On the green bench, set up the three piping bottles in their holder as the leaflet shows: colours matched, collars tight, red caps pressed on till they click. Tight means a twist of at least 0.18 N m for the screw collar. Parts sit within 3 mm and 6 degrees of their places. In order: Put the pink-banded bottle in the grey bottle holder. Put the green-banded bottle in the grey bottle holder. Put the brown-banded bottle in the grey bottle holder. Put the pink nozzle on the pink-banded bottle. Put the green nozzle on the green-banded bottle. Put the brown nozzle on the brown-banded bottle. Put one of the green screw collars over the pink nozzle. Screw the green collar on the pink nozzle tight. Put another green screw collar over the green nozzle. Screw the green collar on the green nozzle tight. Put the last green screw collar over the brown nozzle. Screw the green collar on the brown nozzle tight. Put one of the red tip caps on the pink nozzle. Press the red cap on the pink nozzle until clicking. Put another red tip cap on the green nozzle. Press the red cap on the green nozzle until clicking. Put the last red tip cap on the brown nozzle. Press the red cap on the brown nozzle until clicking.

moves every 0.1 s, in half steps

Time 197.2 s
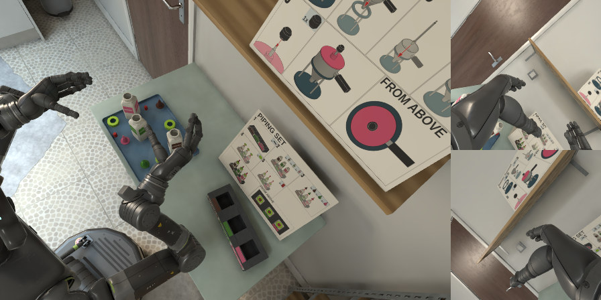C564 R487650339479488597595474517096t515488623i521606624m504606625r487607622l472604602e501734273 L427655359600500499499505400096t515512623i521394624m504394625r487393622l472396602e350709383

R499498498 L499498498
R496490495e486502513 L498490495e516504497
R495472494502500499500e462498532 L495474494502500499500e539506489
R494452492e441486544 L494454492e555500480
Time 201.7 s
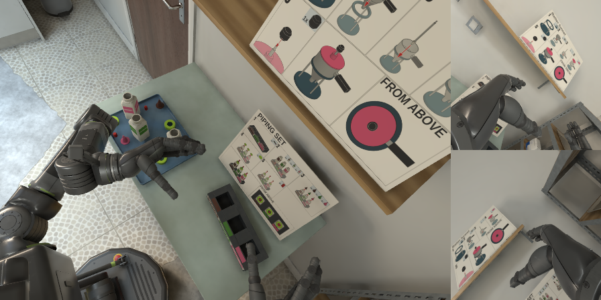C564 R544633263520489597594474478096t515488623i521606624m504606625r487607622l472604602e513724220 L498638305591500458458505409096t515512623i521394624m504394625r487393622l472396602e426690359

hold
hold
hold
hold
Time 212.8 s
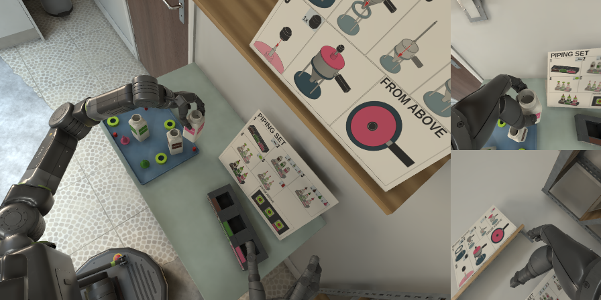C564 R545633263520489597594474478096t515488623i521606624m504606625r487607622l472604602e513724220 L502700373535590474447496415049t515486624i524423625m506422625r490457555l478458550e404700364

L569500399499518503500
L563510397499518503500
L562516393499520503500
L558520395499518503500
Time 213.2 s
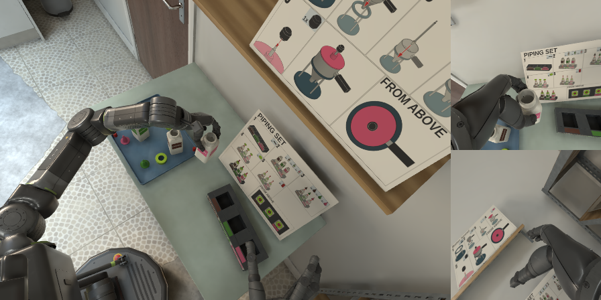C564 R545633263520489597594474478096t515488623i521606624m504606625r487607622l472604602e513724220 L515702354530591470437495422049t515486624i524423625m506422625r490457555l478458550e418701361

L560522394499518503500
L560520394499518503500e565504473
L560520394499520503500
L559518397499518503500
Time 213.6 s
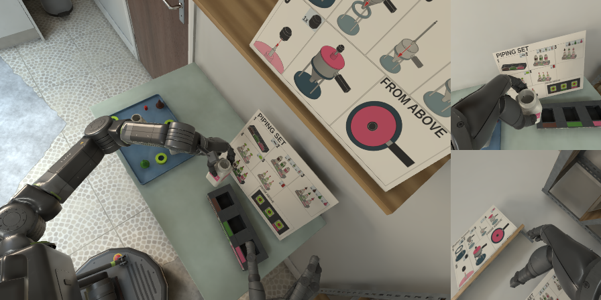C564 R545633263520489597594474478096t515488623i521606624m504606625r487607622l472604602e513724220 L527707334524591466428493431049t515486624i524423625m506422625r490457555l478458550e431702356

L558520395499518503500
L558522395501518502500
L558522395500518500500
L559524397499518503500
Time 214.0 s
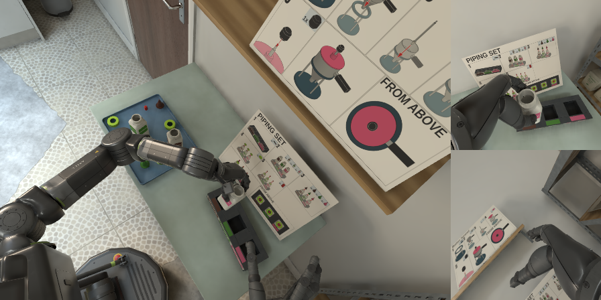C564 R545633263520489597594474478096t515488623i521606624m504606625r487607622l472604602e513724220 L538712314518591463420491440049t515486624i524423625m506422625r490457555l478458550e445704347

L561526396499518503500e563498445
L560532399499518503500
L559538403500518500500
L557548408500516500500
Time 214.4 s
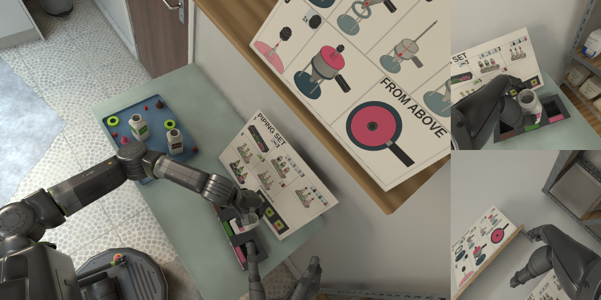C564 R545633263520489597594474478096t515488623i521606624m504606625r487607622l472604602e513724220 L550719295511591461414489450049t515486624i524423625m506422625r490457555l478458550e457704336

L557556413500510500500
L551554422500506500500
L545548434500502500500
L529532456
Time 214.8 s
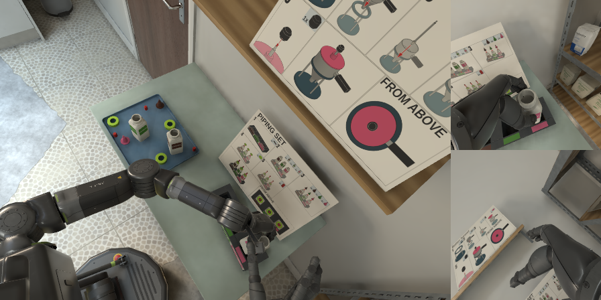C564 R545633263520489597594474478096t515488623i521606624m504606625r487607622l472604602e513724220 L560729280509591460412488454049t515486624i524423625m506422625r490457555l478458550e465707323

L512516479
L500502496
hold
hold
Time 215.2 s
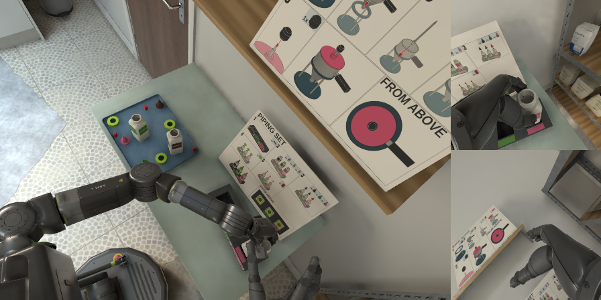C564 R545633263520489597594474478096t515488623i521606624m504606625r487607622l472604602e513724220 L561730279509591460412489454049t515486624i524423625m506422625r490457555l478458550e467708321

L498498501
hold
hold
L496498502
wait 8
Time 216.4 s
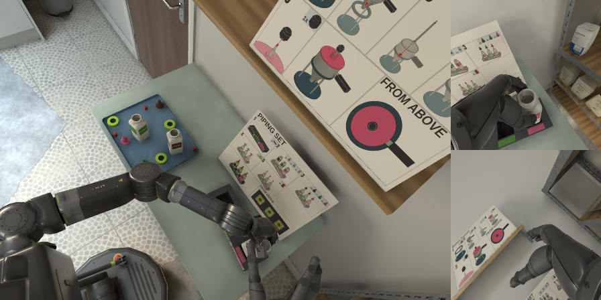C564 R545633263520489597594474478096t515488623i521606624m504606625r487607622l472604602e513724220 L561731279509591460412489454049t515486624i524423625m506422625r490457555l478458550e467708321

L496506500497500499500
L495514498t502487499
L495516498
L499508498
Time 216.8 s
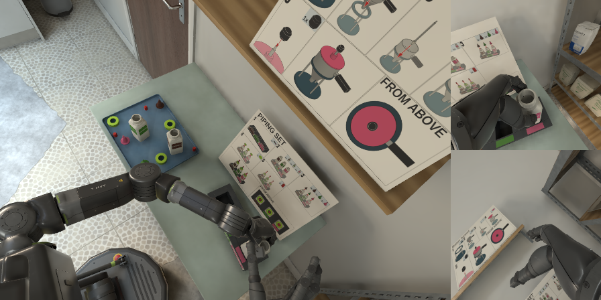C564 R545633263520489597594474478096t515488623i521606624m504606625r487607622l472604602e513724220 L561733279510591459412489454049t516487625i524423625m506422625r490457555l478458550e466710321

L504504498
L505502498
L505500496
L503500497498500496500
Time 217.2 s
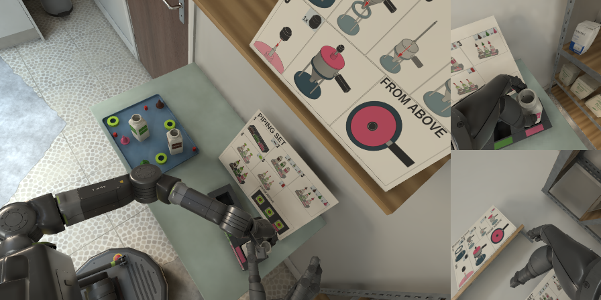C564 R545633263520489597594474478096t515488623i521606624m504606625r487607622l472604602e513724220 L562734278509591459412488454049t516487625i524423625m506422625r490457555l478458550e467710320

L496504500497500493500
L487510506495500489500
L482516508495500485500t500487498m500505499e472530535
L479522507494500483500
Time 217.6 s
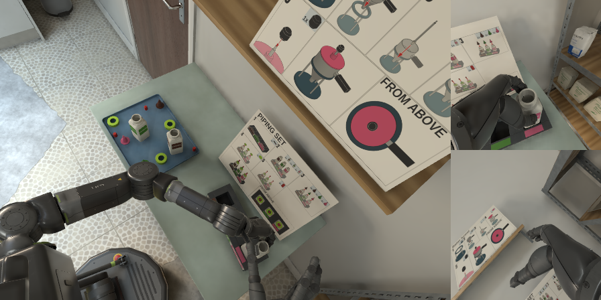C564 R545633263520489597594474478096t515488623i521606624m504606625r487607622l472604602e513724220 L560736279517589457411494454049t516487625i524423625m506423625r490457555l478458550e463714324

L478530505495500485500
L482532504497500488500
L487528501
L494520501
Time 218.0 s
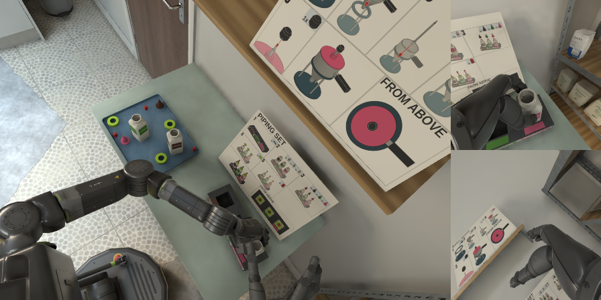C564 R545633263520489597594474478096t515488623i521606624m504606625r487607622l472604602e513724220 L558742279522586455411499454049t516486624i524423625m506422625r490457555l478458550e458721328

L496512500
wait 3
Lt500491499i500505499m500504499
Lt500497500i500502500m500501500
L498500501t500501500i500499500m500499500
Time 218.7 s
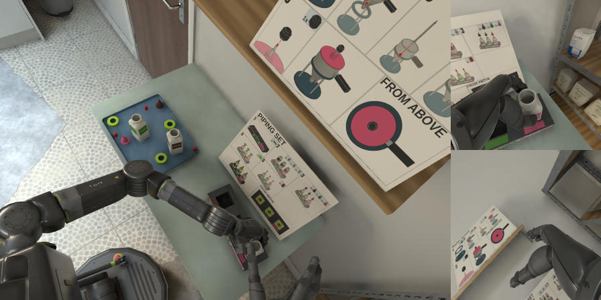C564 R545633263520489597594474478096t515488623i521606624m504606625r487607622l472604602e513724220 L558743279523586455411499454050t516488624i524422625m506422625r490457555l478458550e458722328

L498498501500502500500t500501500i500498500m500498500
Lt500501500i500498500m500498500
L498492501t500502500i500497500m500497500
L496468506t500505500i500494500m500494500r500501501l500501501
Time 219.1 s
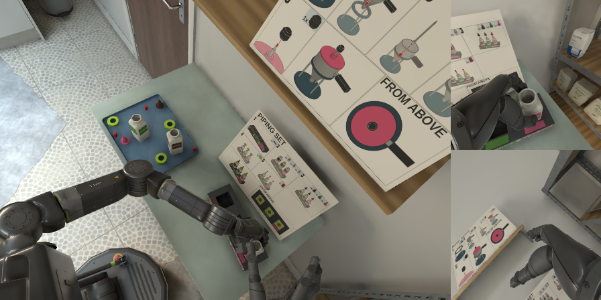C564 R545633263520489597594474478096t515488623i521606624m504606625r487607622l472604602e513724220 L558743280522586455411499455056t516490624i524419625m507419625r490457555l478458550e457722328

L491442513t499510500i500489500m500489500r500501502l501503503
L475434531499498498500i500490500m500490500r500502506l500501504
L453446547500496500500t499505500r500501504l501502504
L434466567500494500500r500501506l501501505e447492563
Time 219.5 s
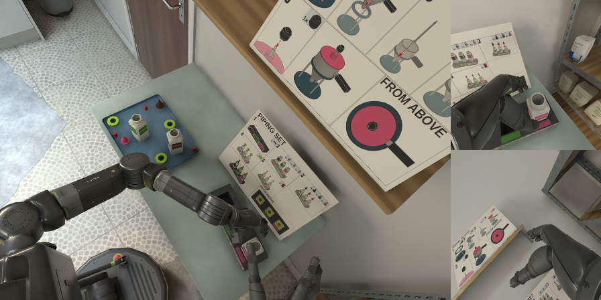C564 R545633263520489597594474478096t515488623i521606624m504606625r487607622l472604602e513724220 L552732286523586455412500453075t515499624i524408625m507408625r490459561l478461555e455718333

L422480579500494500500r500501505e431498571
L413492585500492500500l500499503e418504572
L411494586501492502500l500500502
L411496586501492502500r500500501
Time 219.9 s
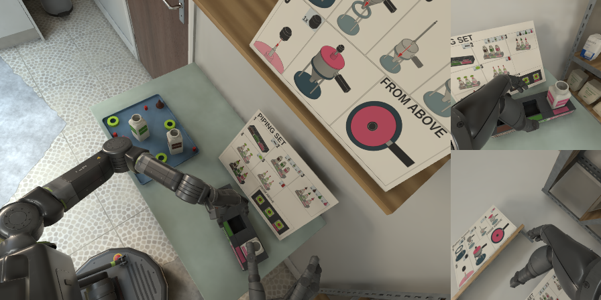C564 R545633263520489597594474478096t515488623i521606624m504606625r487607622l472604602e513724220 L536730303526586457414500449076t515499624i524408625m507408625r490460565l478461559e440718347

L413494585501494502500
L413498585501494502500
L413496585500492500500
L413496585500492500500e391482540
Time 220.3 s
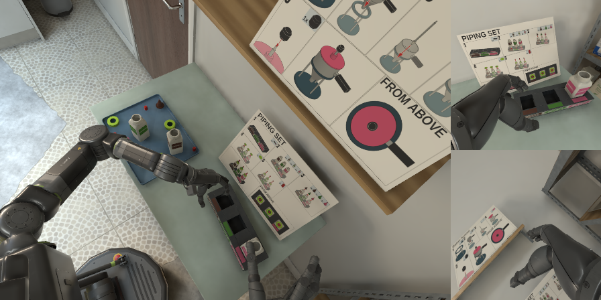C564 R545633263520489597594474478096t515488623i521606624m504606625r487607622l472604602e513724220 L519730319528586458417500444076t515499624i524408625m507408625r490460566l478461559e421718356

L413494585501492502500
L413494585501494502500
L414496582501494502500
L413496585500492500500
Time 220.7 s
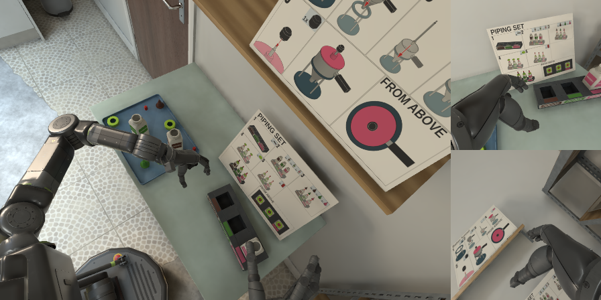C564 R545633263520489597594474478096t515488623i521606624m504606625r487607622l472604602e513724220 L502729336530587460420500440076t515499624i524408625m507408625r490460566l478461559e399713362

L415494584500492500500
L415494584501492502500
L414494582501492502500
L415494584501492502500
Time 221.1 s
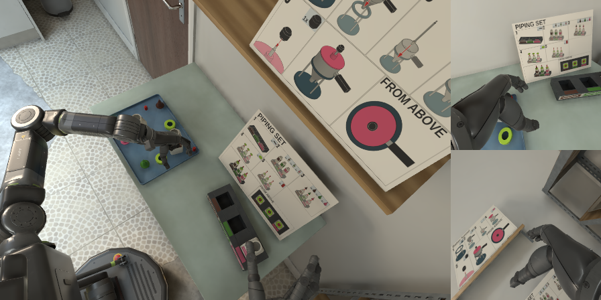C564 R545633263520489597594474478096t515488623i521606624m504606625r487607622l472604602e513724220 L486729353532587462423500436076t515499624i524408625m507408625r490460566l478461559e377704362

L415494584500492500500
L415494584500492500500
L413494585500492500500
L414494582501492502500
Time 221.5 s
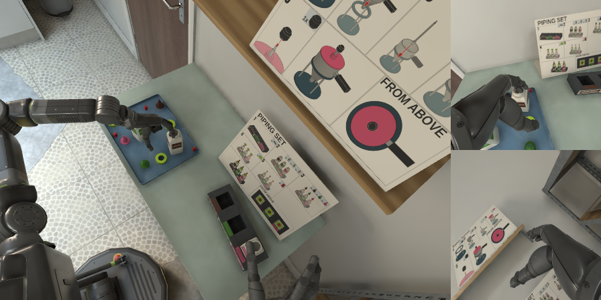C564 R545633263520489597594474478096t515488623i521606624m504606625r487607622l472604602e513724220 L469728370533587464427500432076t515499624i524408625m507408625r490460566l478461559e359689356

L413494585501492502500e448448467
L413496585501492502500
L415494584502492499500
L418498581500492500500
